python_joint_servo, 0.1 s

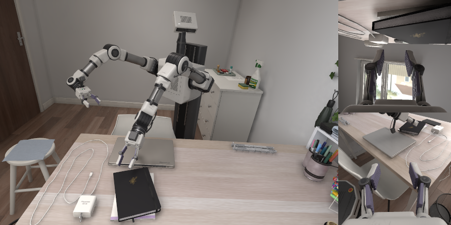R joints 115 5 65 72 -83 51, 678 -84 895, -4 96 -28, 100 4 0, 56. L joints 121 5 85 47 30 -30, 783 372 818, 76 40 -52, -48 88 -3, 40. Torso joints 491. Camera 1125 877 1353, -68 -59 -44, -68 72 8
right.servo_j([2.012, 0.083, 1.129, 1.254, -1.453, 0.882])
right.gripper.move(0.056)
left.servo_j([2.113, 0.086, 1.486, 0.812, 0.524, -0.524])
left.gripper.move(0.040)
torso.move(0.491)

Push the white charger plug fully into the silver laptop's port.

left.servo_j([2.089, 0.050, 1.439, 0.933, 0.537, -0.431])
